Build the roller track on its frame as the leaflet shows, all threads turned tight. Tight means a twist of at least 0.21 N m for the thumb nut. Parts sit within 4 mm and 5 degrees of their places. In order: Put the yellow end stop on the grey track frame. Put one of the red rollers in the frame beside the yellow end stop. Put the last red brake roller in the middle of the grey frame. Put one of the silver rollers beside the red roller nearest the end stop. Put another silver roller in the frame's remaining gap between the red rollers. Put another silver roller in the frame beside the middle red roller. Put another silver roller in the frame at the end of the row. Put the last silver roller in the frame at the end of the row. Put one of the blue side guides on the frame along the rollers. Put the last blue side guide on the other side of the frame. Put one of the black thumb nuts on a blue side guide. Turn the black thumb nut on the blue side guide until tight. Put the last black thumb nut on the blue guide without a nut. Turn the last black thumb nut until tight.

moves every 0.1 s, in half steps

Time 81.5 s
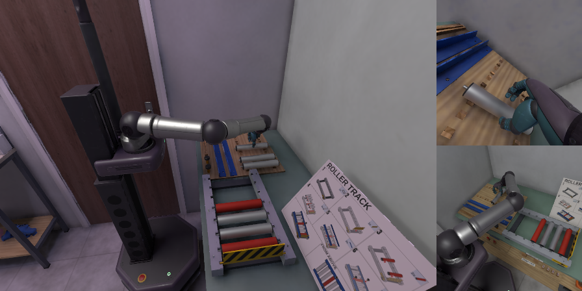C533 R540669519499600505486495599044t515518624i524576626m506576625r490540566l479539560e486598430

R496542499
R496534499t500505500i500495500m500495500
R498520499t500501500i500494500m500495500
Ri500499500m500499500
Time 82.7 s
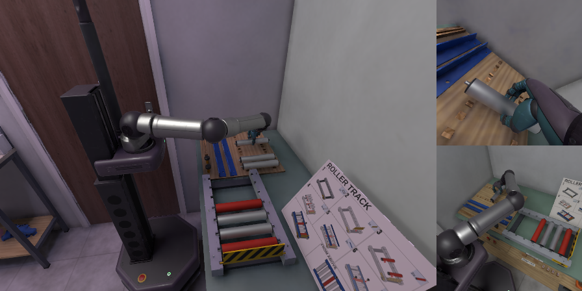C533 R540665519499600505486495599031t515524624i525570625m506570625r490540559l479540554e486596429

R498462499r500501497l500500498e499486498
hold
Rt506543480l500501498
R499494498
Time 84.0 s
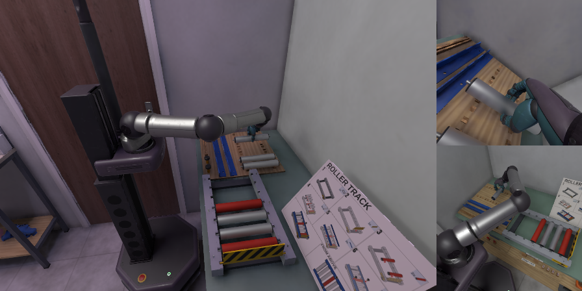C533 R536653507499600505486495599031t515524624i523570625m506570625r490543556l478542551e482588417

R459492370e446492393
R458496368498500501500e441498396
R458498368e437494404
R459498370e435496411
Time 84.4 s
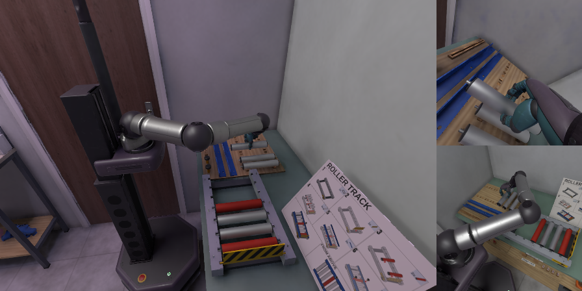C533 R530653485499600504487495599031t515524624i523570625m506570625r490543556l478542551e472586399

R459498370
R459498370
R458498368
R458500368499502502500
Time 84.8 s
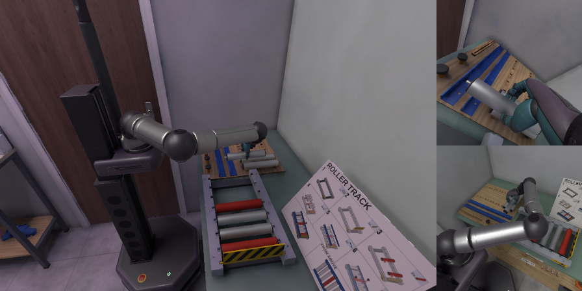C533 R523653464499600504487496599031t515524624i523570625m506570625r490543556l478542551e460585385

R459500370e424504437
R459500370
R459498370498500501500
R459498370
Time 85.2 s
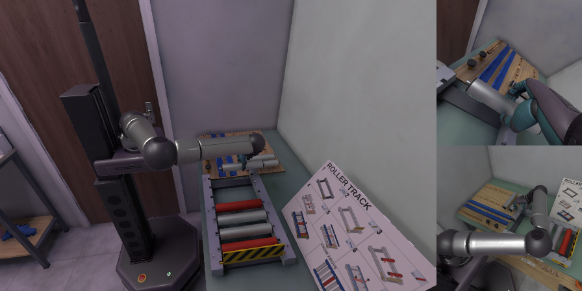C533 R517653442499600504488496599031t515524624i523570625m506570625r490543556l478542551e447586375

R459498370
R460508376e432506466
R463524386e442518471
R470538411e458528479
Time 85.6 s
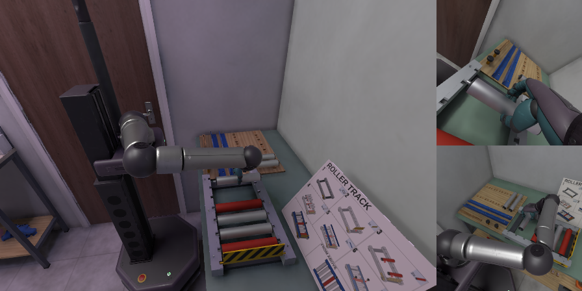C533 R511654423499600503488496599031t515524624i523570625m506570625r490543556l478542551e435586368

R480546445
R489542476
R494526493498500501500
hold
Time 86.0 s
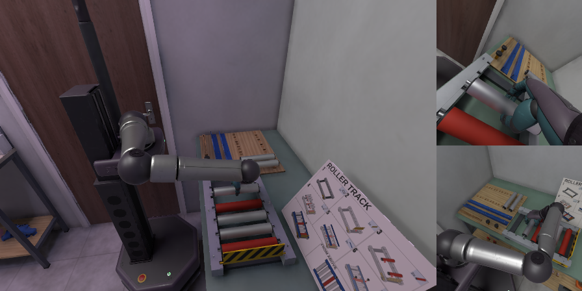C533 R508662414498600503488497599031t515524624i523570625m506570625r490543556l478542551e433590367

hold
hold
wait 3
R499496504
hold
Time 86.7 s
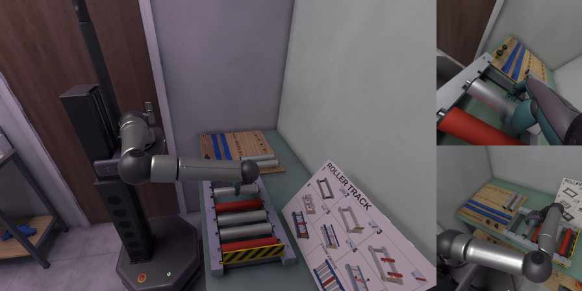C533 R508662414498600503488497599031t515524624i523570625m506570625r490543556l478542551e433590367

hold
hold
hold
R496510501500498500500
R496522501500496500500
